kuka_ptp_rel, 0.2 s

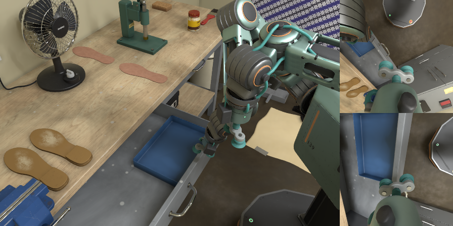R joints 136 14 48 127 61 -14 -57, 443 -185 799, 17 -26 -95, -89 38 -26, 40. L joints 157 -5 53 77 71 -74 -18, 458 13 1086, 0 0 -100, 0 100 0, 40. Torso joints 475. Camera 724 447 1599, -18 -72 -67, -97 25 0

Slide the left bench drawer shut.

R: PTP_REL {A1 -2.22, A2 -8.08, A3 0.60, A4 -0.26, A5 0.95, A6 3.98, A7 0.92}
L: PTP_REL {A1 0.01, A2 -0.08, A3 -0.02, A4 -0.06, A5 0.00, A6 -0.04, A7 0.01}
